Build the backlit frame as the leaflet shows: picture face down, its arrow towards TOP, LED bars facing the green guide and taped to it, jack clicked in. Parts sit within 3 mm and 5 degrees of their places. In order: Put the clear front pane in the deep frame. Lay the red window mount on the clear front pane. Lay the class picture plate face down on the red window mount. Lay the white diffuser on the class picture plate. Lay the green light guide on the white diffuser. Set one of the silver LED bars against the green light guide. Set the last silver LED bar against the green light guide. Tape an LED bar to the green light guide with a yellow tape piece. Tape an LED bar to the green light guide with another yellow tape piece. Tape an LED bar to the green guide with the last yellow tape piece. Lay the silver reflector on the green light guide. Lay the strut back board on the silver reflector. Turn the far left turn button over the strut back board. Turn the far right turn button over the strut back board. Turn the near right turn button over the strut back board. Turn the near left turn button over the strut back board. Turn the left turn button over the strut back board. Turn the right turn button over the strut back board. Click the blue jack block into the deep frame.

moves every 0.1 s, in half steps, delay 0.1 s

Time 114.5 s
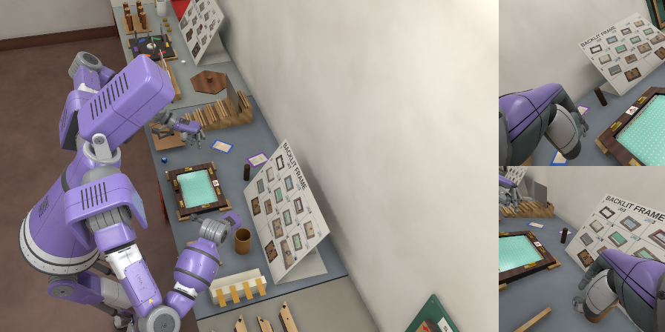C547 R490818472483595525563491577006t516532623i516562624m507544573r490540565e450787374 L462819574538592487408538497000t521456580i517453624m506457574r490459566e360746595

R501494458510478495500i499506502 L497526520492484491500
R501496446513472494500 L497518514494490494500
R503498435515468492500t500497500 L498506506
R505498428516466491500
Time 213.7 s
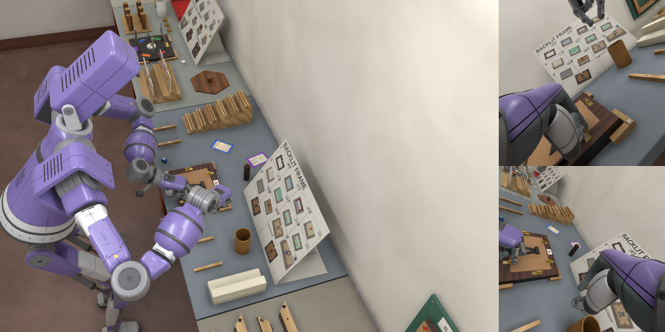C547 R485799482504600508545491589005t515532625i516561625m506543574r490540566e432769397 L453835518531595502405531494000t521456580i516446626m506457575r490460566e405791591

L498478499i501505499
L474484535i501504499e482482536
L450492574i501504499e451472572
L441494590i500503499e427466586
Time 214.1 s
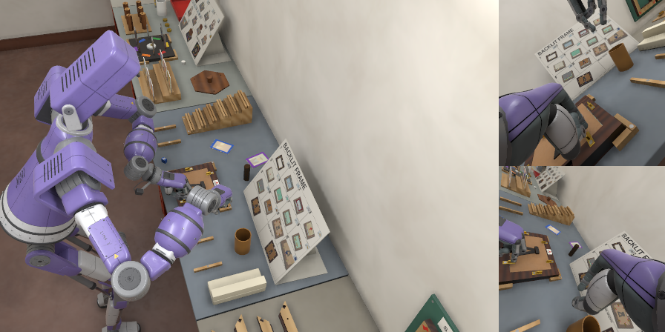C547 R485799482504600508545491589005t515532625i516561625m506543574r490540566e432769397 L449831523531595502405531494000t521456580i517450625m506457575r490460566e400787598

L442496586e421464579
L456502561e437472555
L477508532e463486528
L491518514e482498509
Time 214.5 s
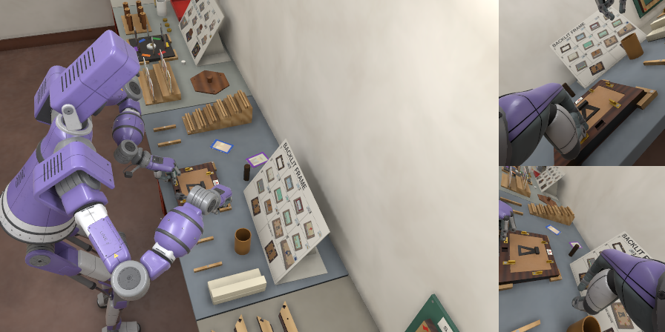C547 R485799482504600508545491589005t515532625i516561625m506543574r490540566e432769397 L438831539531595502405531494000t521456580i517452624m506457575r490460566e387781611

L499526504e494506500
L504520501
L508508503
L519502506
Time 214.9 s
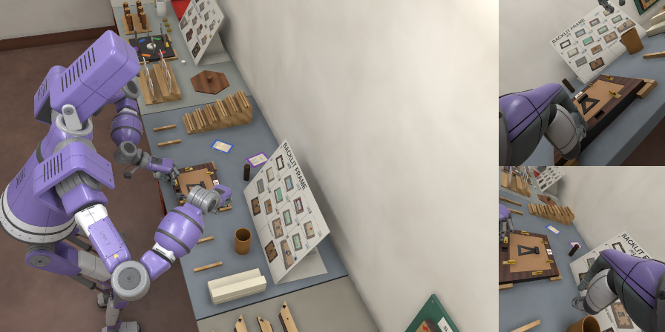C547 R485799482504600508545491589005t515532625i516561625m506543574r490540566e432769397 L438835540531595502405531494000t521456580i517452624m506457575r490460566e386782611

L530502512
L530500516i500499501
L525500519i499493503
L518500523i499493503
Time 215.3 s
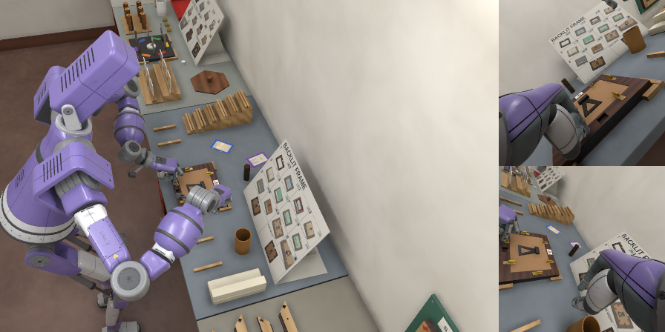C547 R485799482504600508545491589005t515532625i516561625m506543574r490540566e432769397 L443835541531595502405531494000t521456580i519461621m506457575r490460566e386780612

L510500522i498488504
L504500518
L501500515i498489503
L502500513i498490503
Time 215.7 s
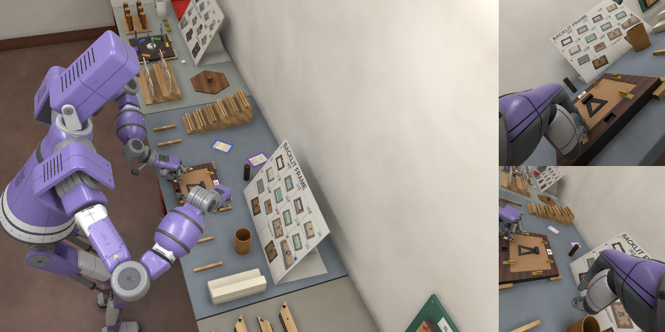C547 R485799482504600508545491589005t515532625i516561625m506543574r490540566e432769397 L444835544531595501405531494000t521456580i518456623m506457575r490460566e385779613

Li498492502
Li498492502
Li498492502
Li498491503
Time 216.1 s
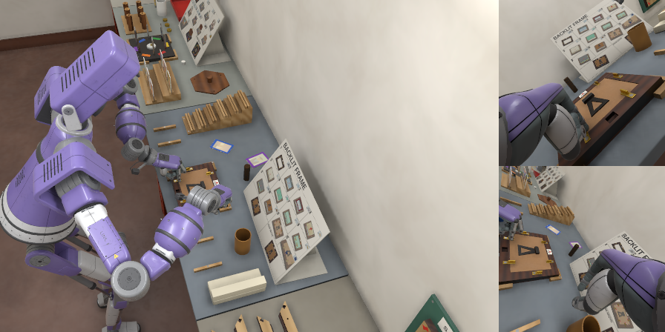C547 R485799482504600508545491589005t515532625i516561625m506543574r490540566e432769397 L444835545531595501405531494000t521456580i517454624m506457575r490460566e384778614

L501500509
L499500510
hold
Li498493502
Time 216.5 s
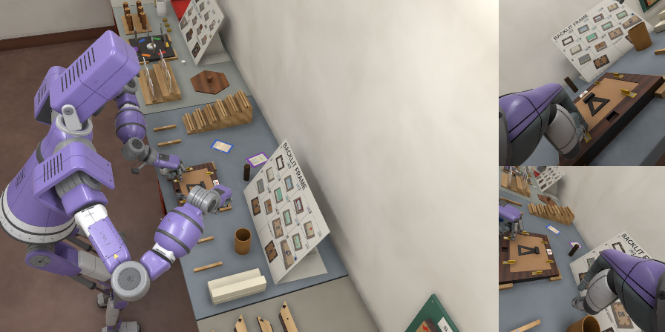C547 R485799482504600508545491589005t515532625i516561625m506543574r490540566e432769397 L444835545531595502405531494000t521456580i517448626m506457575r490460566e384778614

L502500507
Li499496501
L501498504i499499500
L503496497i499500500e512498496
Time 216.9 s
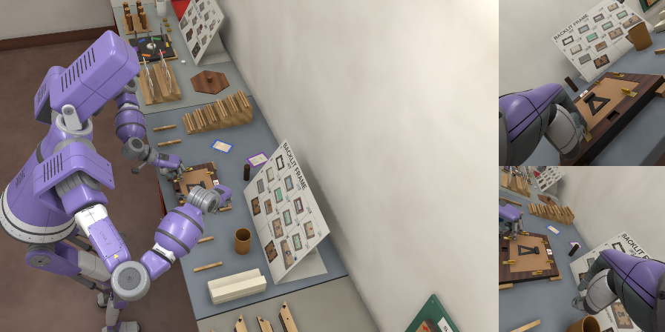C547 R485799482504600508545491589005t515532625i516561625m506543574r490540566e432769397 L444835545531595502405531494000t521456580i516445627m506457575r490460566e384778614

L506492489i500501500
L506484489i500502499
L502480494500504500500i501507498
L504484508500524500500
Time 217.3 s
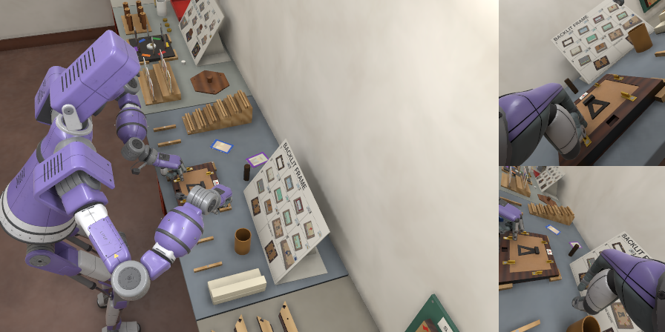C547 R485799482504600508545491589005t515532625i516561625m506543574r490540566e432769397 L445833544531595502405531495000t521456580i516447626m506457575r490460566e386777613

L504492520500544500500i500503499
L504498525500554500500i500502500e450430542
L504500525500556500500e457432534
L506500527500558500500e466438527
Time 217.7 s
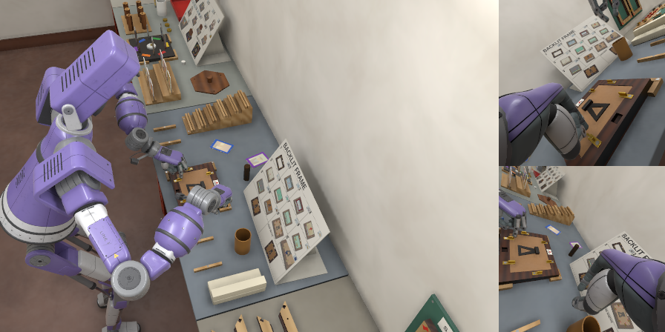C547 R485799482504600508545491589005t515532625i516561625m506543574r490540566e432768397 L446831547530595493408531525000t521456580i517451625m506457575r490460566e377764622

L506500527497558501500e479446518
L506498525497556501500e503446509
L509496524500556500500
L509498524500556500500
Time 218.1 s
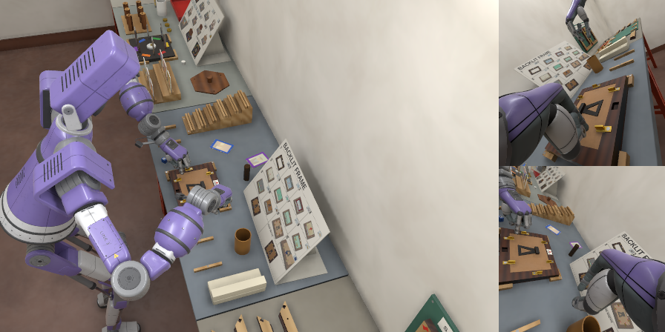C547 R485799482504600508545491589005t515532625i516561625m506543574r490540566e432768397 L447831552525595480427531561000t521456580i517453624m506457575r490460566e377752624

L508498526499556502500
L506498525499556502500
L507498523500556500500e545488485
L508500521500556500500e537514485
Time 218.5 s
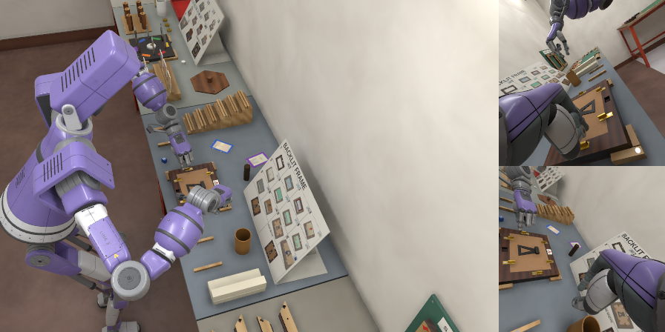C547 R485799482504600508545491589005t515532625i516561625m506543574r490540566e432769397 L448831557515595472458532585000t521456580i517453624m506457575r490460566e387745622

L507500523499554502500e535526484
L504504525501534503500e523522489
L503510522
L502516513
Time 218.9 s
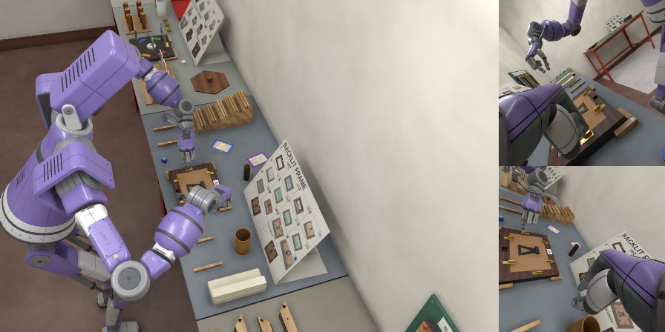C547 R485799482504600508545491589005t515532625i516561625m506543574r490540566e432768397 L449831563505595469486531594000t521456580i517453624m506457575r490460566e391750619

L501526504
L501520498
L503510492
L507502479
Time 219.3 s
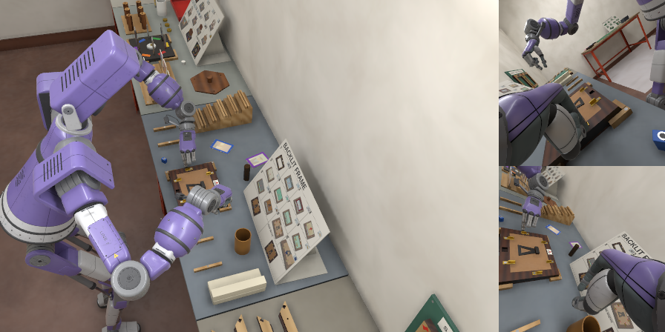C547 R485799482504600508545491589005t515532625i516561625m506543574r490540566e432768397 L449835563505595469486531594000t521456580i517453624m506457575r490460566e393752618

L511500468
L514500471i500498501
L518500478i499492503
L520500485
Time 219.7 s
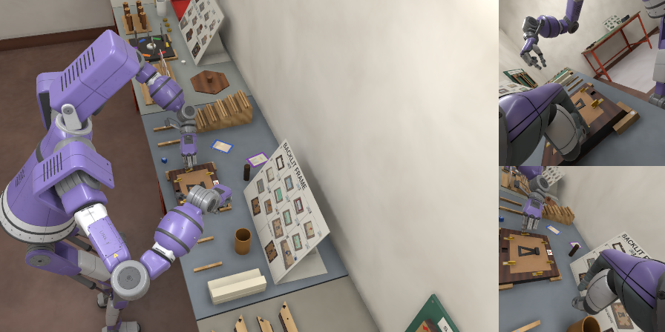C547 R485799482504600508545491589005t515532625i516561625m506543574r490540566e432768397 L451835559504595469486531594000t521457580i519460621m506457575r490460566e396753617

L520500492i498489504
L518500496i498489504
L517500499i498491503
Li498491503
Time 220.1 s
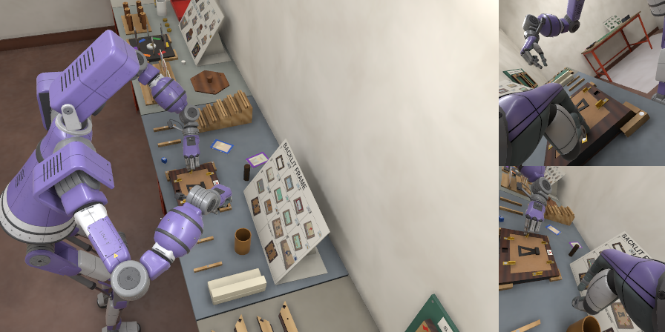C547 R485799482504600508545491589005t515532625i516561625m506543574r490540566e432768397 L454835557504595469486531594000t521456580i518457623m506457575r490460566e398753616

Li498490503
Li498489504
Li498490503
hold
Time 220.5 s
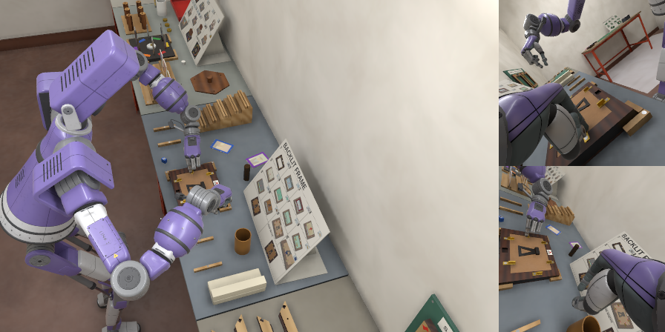C547 R485799482504600508545491589005t515532625i516561625m506543574r490540566e432768397 L454835557504595469486531594000t521456580i517452625m506457575r490460566e398753615

hold
hold
Li498494501
hold
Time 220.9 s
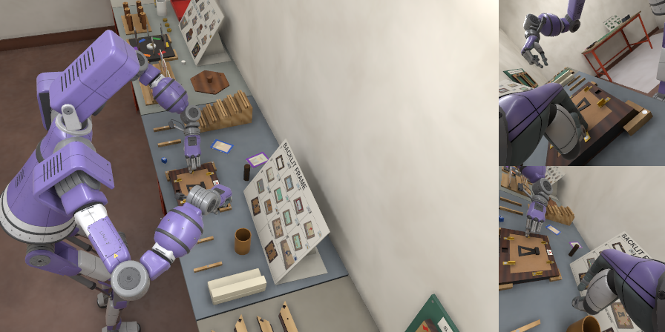C547 R485799482504600508545491589005t515532625i516561625m506543574r490540566e432768397 L454836557504595469486531594000t521456580i517448626m506457575r490460566e398753615

L503498499i498494501
L495496496i499497501
L489490496
L489482496i500503500
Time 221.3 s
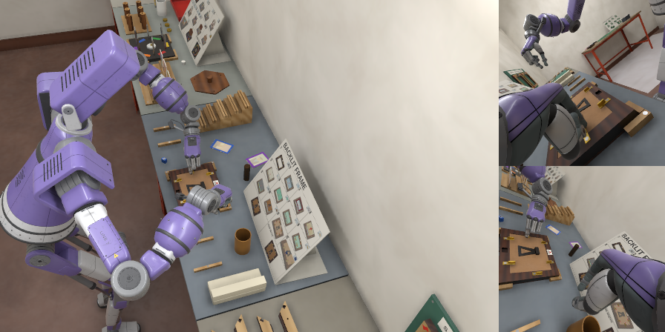C547 R485799482504600508545491589005t515532625i516561625m506543574r490540566e432768397 L454835557505595469486531594000t521456580i516443627m506457575r490460566e397752616

L501478484i501505499
L528486448i501508498
L546496418
L553498404
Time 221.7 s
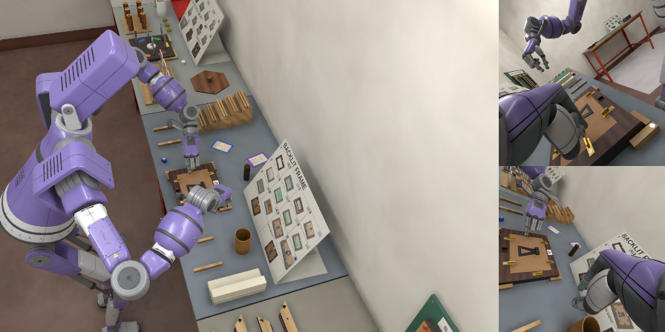C547 R485799482504600508545491589005t515532625i516561625m506543574r490540566e432768397 L457832549505595469486531594000t521456580i517450625m506457575r490460566e403751613

L550498405
L550496405
L552496406
L552498408
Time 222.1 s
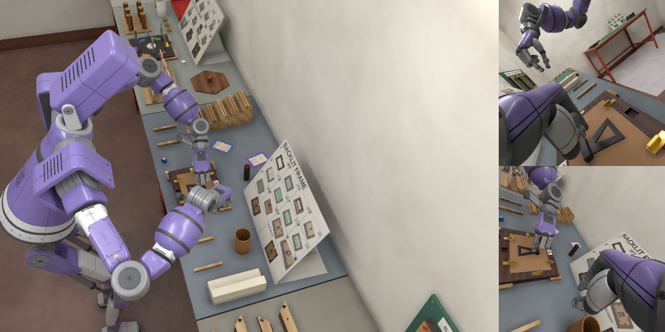C547 R485799482504600508545491589005t515532625i516561625m506543574r490540566e432768397 L468831529504595469486531594000t521456580i517452625m506457575r490460566e417753600

L547500416
L531502445
L516510472
L505520491
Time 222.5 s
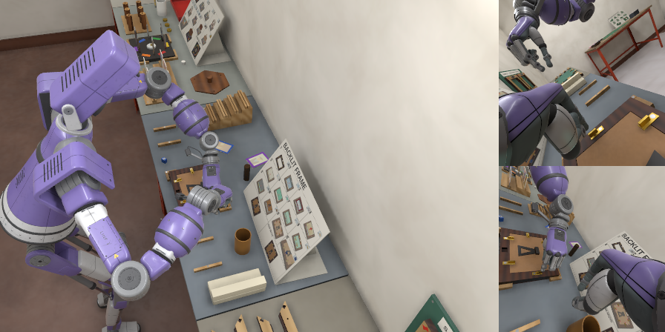C547 R485799482504600508545491589005t515532625i516561625m506543574r490540566e432768397 L476831513504595470486531594000t521456580i517452625m506457575r490460566e425755589

L500524500
L499516504
L496506511
L491500527
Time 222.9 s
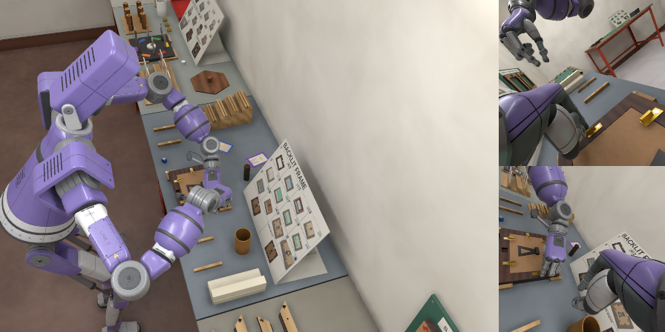C547 R485799482504600508545491589005t515532625i516561625m506543574r490540566e432768397 L477835513505595469486531594000t521456580i517452625m506457575r490460566e424758589

L487500532
L487502527
L484502522i501505499
L480500515i501506498
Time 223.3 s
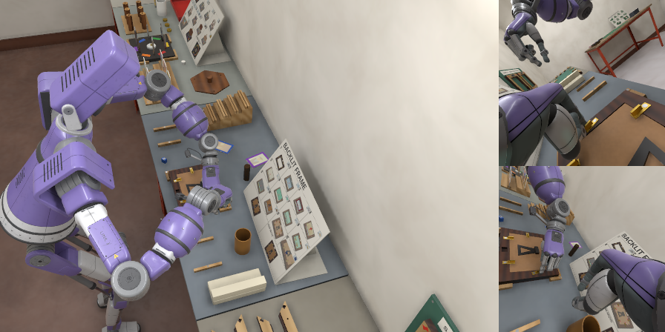C547 R485799482504600508545491589005t515532625i516561625m506543574r490540566e432768397 L474835518505595469486531594000t521456580i516445626m506457575r490460566e421758593

L480502508i501507498
L482502503i501508498
L485502499i502511497
hold
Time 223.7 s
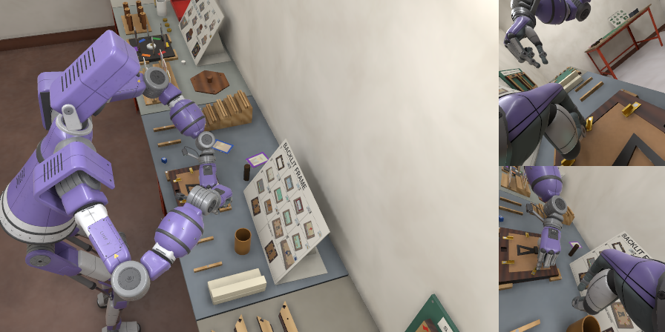C547 R485799482504600508545491589005t515532625i516561625m506543574r490540566e432768397 L472835519505595469485531594000t521456580i516448626m506457575r490460566e420757595

Li502510496
Li502510496
Li502509497
Li501508497
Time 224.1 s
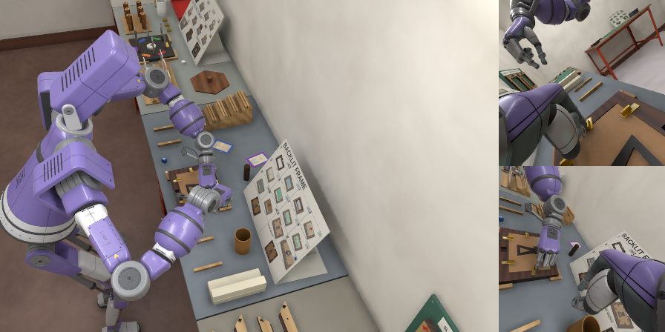C547 R485799482504600508545491589005t515532625i516561625m506543574r490540566e432768397 L471835519505595469485531594000t521456580i517453624m506457575r490460566e420757595

Li501509496
Li501507497
Li501506498
L492502499
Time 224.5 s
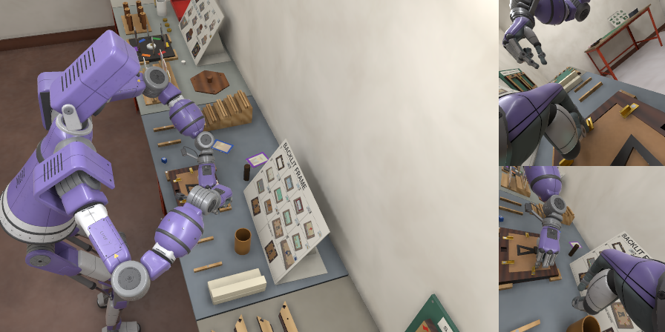C547 R485799482504600508545491589005t515532625i516561625m506543574r490540566e432768397 L471835519505595469486531594000t521456580i518456623m506457575r490460566e420757595

L490502499i501503499
L490502499i501504498
hold
L492500497i500501499
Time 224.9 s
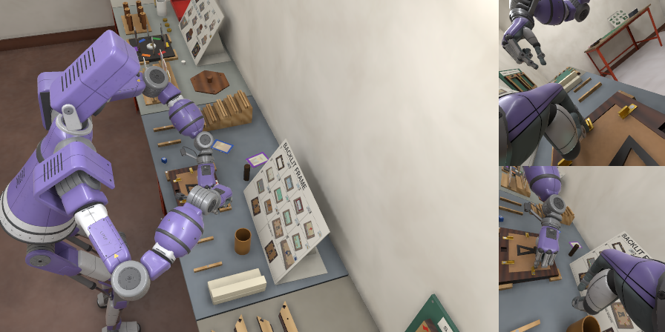C547 R485799482504600508545491589005t515532625i516561625m506543574r490540566e432768397 L470835519505595469486531594000t521456580i518456623m506457575r490460566e420757596

Li499500500
Li499499501
hold
L500500500i500499500
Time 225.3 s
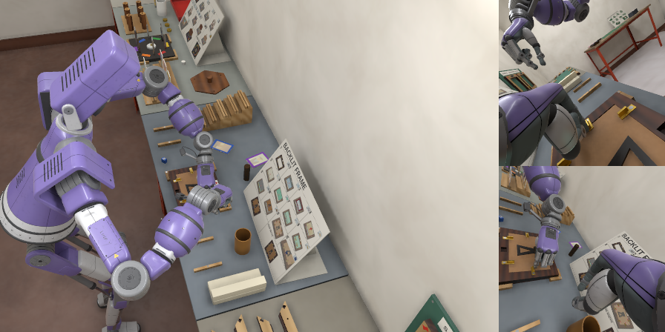C547 R485799482504600508545491589005t515532625i516561625m506543574r490540566e432768397 L470835519505595469486531594000t521456580i518455624m506457575r490460566e420757596

L508496501i499500500
L512490502
L511480504i500499500
L506480502i500498501
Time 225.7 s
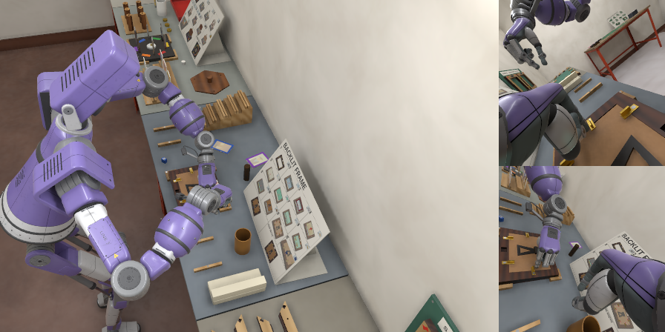C547 R485799482504600508545491589005t515532625i516561625m506543574r490540566e432768397 L472834520505595469486531594000t521456580i518455624m506457575r490460566e420755595

hold
hold
Li499498501
L500500500
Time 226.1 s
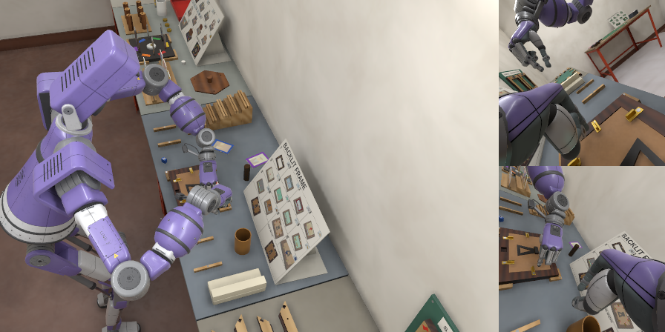C547 R485799482504600508545491589005t515532625i516561625m506543574r490540566e432768397 L472832520505595469486531594000t521456580i518453624m506457575r490460566e420754595

R487504521497500501500t499495500i499506500 L497496509496488494500
R464510558494504504500t499493500i499508500 L492488525489468482500
R449512584492506506500t500494500 L488480549485454474500
R441512594492508506500 L484472575483448473500
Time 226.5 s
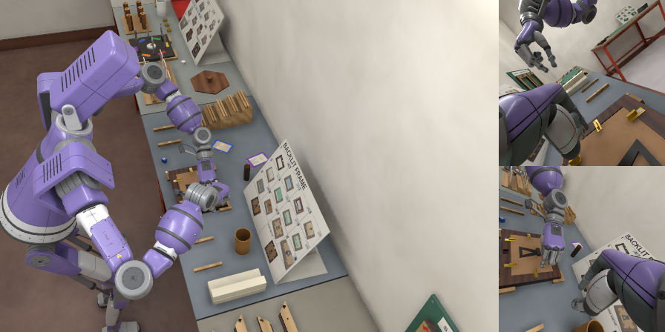C547 R480800490502600506547494588013t515527625i515566625m506543574r490540566e437774404 L472830523518592466474537589000t521456580i517452625m506457575r490460566e410757606

R443514591492508506500i500501500 L481470589484448478500
R445514589494508506500 L478470598485446482500
R445518589494506504500 L477468602483446488500
R443524591495504503500 L472466604483446494500
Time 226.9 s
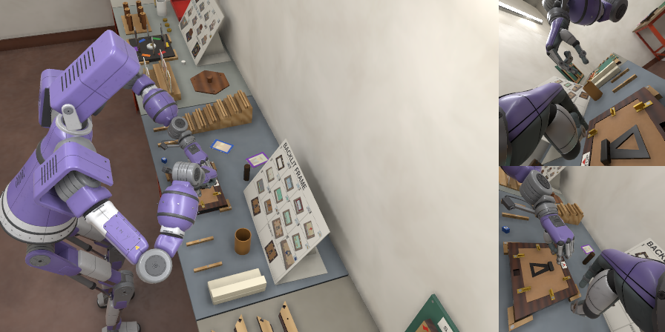C547 R468803510498600500552501586015t515526625i515568625m506543574r490540566e446785423 L469823543544584469449552568000t521456580i517452625m506457575r490460566e380767620

R444528587 L465462600483446501500
R445530585500502500500 L458458594483446507500
R445532583 L457456587488452517500
R446532581 L457454580495462528500e445420520
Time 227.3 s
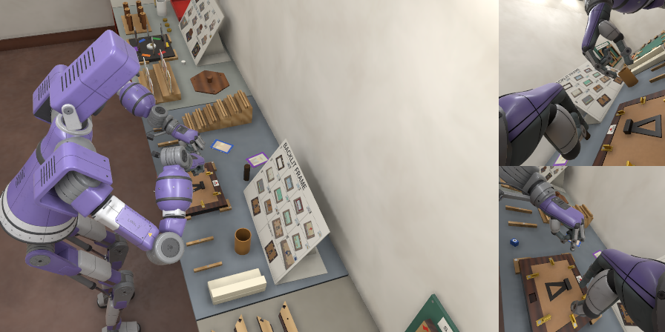C547 R456810529497600498553503584015t515526625i515568625m506543574r490540566e447793443 L461814565552583479426556537000t521456580i517452625m506457575r490460566e357764624

R453530571501500498500 L462458570499476534500e460422514
R462524557 L470468558504492531500e472438508
R471518543503500499500 L480476548508504526500e482456504
R472518541 L485476546509506524500e487468502
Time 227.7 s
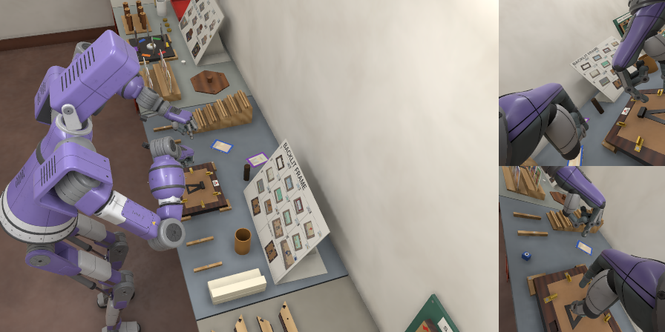C547 R446815543498600498554502584015t515526625i515568625m506543574r490540566e445798456 L453806579535593487411538526000t521456580i517452625m506457575r490460566e350750626

R474518542 L485478546509508524500e491478501
R469522549501500498500 L484476554511516525500
R463524553 L486474561512524527500
R459526560503500499500 L487474551511522525500
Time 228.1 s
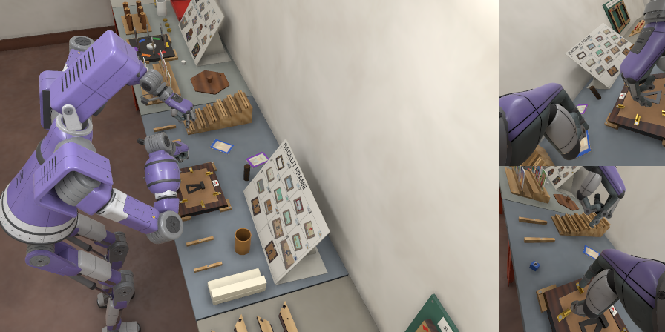C547 R440820553499600499554501584015t515526625i515568625m506543574r490540566e441801466 L449801591517598493409519536000t521456580i517452625m506457575r490460566e350746626

R453532571503500499500e472508560 L494484525506514513500
R449538578503500497500e469506563
R446542579506498496500e471502562
R454540569506498496500e485494552
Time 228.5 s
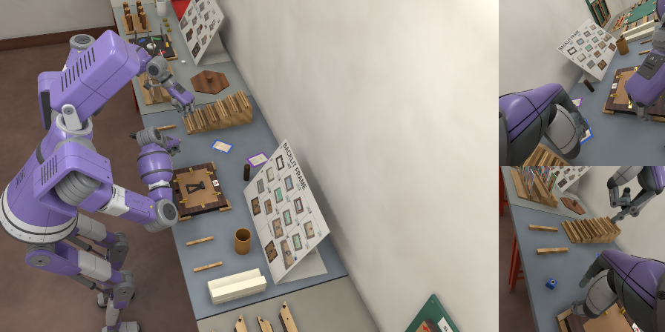C547 R430827569500600501554499584015t515526625i515568625m506543574r490540566e435802480 L447799596508600496411509545000t521456580i517452625m506457575r490460566e351745626

R477522537e498492527
R495506509e501496504
Re501500496 L501500498
hold
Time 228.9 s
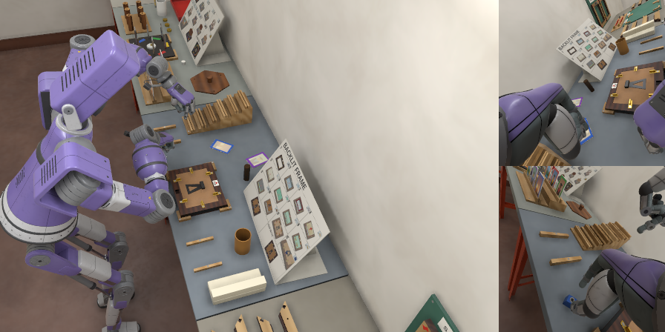C547 R425831576502600503553497585015t515526625i515568625m506543574r490540566e434801483 L447799596509600496411509545000t521456580i517452625m506457575r490460566e351745626

R500504500
R501518498502500501500e513494494
R499530497e515490492
R501532498e506498494
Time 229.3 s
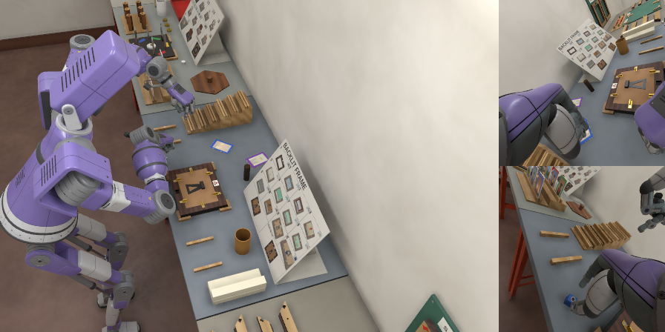C547 R425834575502600503553496585015t515526625i515568625m506543574r490540566e436800482 L447799596508600496411509545000t521456580i517452625m506457575r490460566e351745626

R500526500e497504495
hold
hold
hold
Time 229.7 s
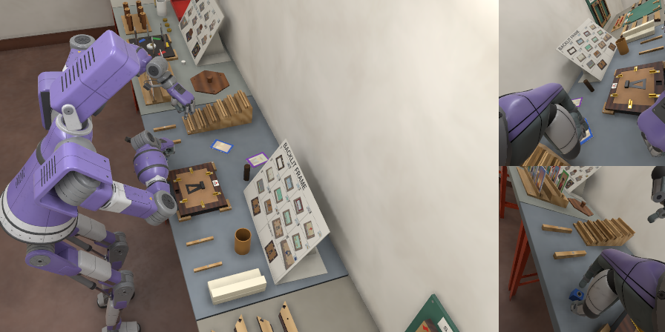C547 R425838576502600504553496585015t515526625i515568625m506543574r490540566e436801482 L447799596509600496411509545000t521456580i517452625m506457575r490460566e351745626

Rt500506500i500495500
R500502500
Rt500506500i500495500
Rt500505500i500494500
Rt500505500
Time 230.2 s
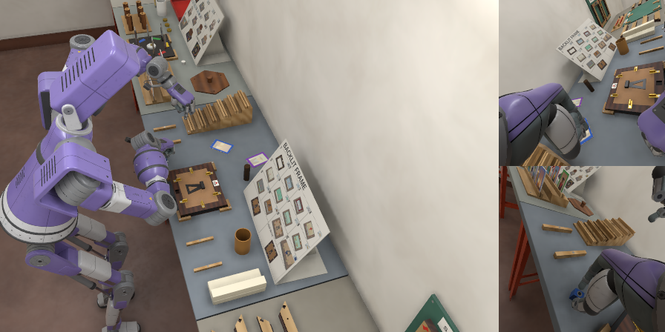C547 R425839576502600504553496585007t515532625i515563626m506543574r490540566e436801482 L447799596508600496411509545000t521456580i517452625m506457575r490460566e351745626

Rt500505500i501494500
Rt500502499i501497499
Rt500506498i501493498m500500499r500500499
Rt500510496i501490496m500500497r500500497
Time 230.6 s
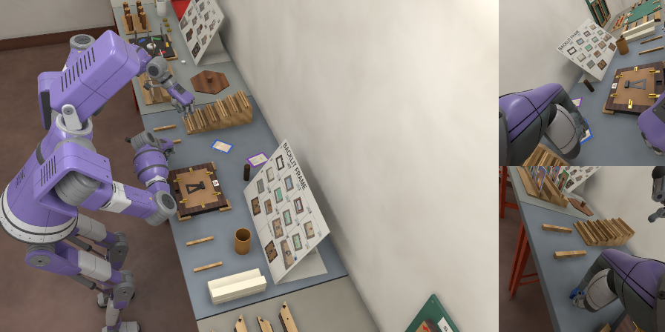C547 R425839576502600504553496585003t515534625i516560626m506543574r490540566e436801482 L447799596509600496411509545000t521456580i517452625m506457575r490460566e351745626

Rt501511497
Rt501511497i501490497m500500497r500500497
Ri502490497m500500497r500500497
Rm500500497
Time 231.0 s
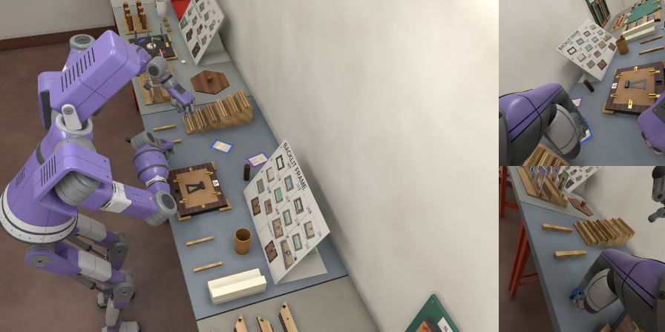C547 R425839576502600503553496585002t515535624i516559626m506544571r490540562e436801482 L447799596508600496411509545000t521456580i517452625m506457575r490460566e351745626

Rm500500497r500500497
R500498500
R500494500m500500497r500501497
R500488500
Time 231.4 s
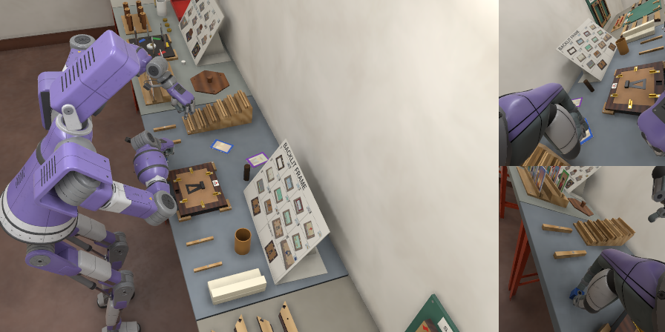C547 R425838575502600503553496585002t515535624i516559626m506544567r490541559e436801482 L447799596508600496411509545000t521456580i517452625m506457575r490460566e351745626

R500478500t502510497m500500497r500501498
R506470487502506501500
R521464454506520502500m500501498r500501499
R534464429507530504500e515510442
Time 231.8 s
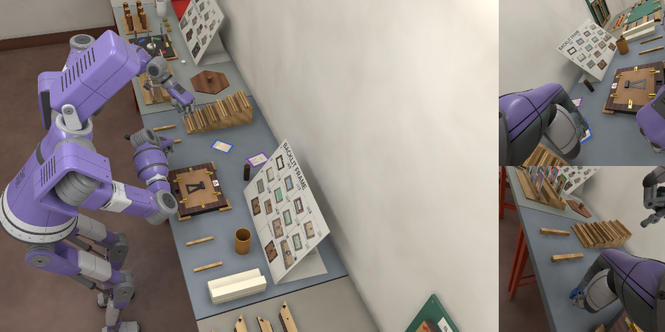C547 R426833573502600505556495583002t516535624i516559626m506544564r490542557e437801478 L447799596509600496411510545000t521456580i517452625m506457575r490460566e351745626

R535466427505536504500e511508449
R531470432502538501500e502508461
R530478430499538502500e498510461
R531490420497538501500e498510455
